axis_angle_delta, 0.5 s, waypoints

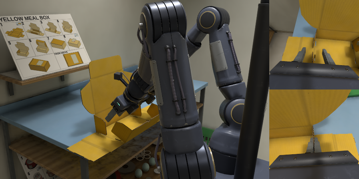R 534 -240 872, 60 0 -80, 0 -100 0, 2. L 462 -3 930, 65 1 -76, 0 -100 0, 56. Base. Camera -161 714 1346, 56 -77 -31, -81 -59 1

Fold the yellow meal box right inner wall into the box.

right position: -0.2 0.1 -0.7; rotation: -0.06 0.99 0.14 1.9; gripper: 0.1
left position: 0.6 -0.4 -6.5; rotation: -0.41 0.61 -0.68 0.8
base: 0.0 0.0 0.0
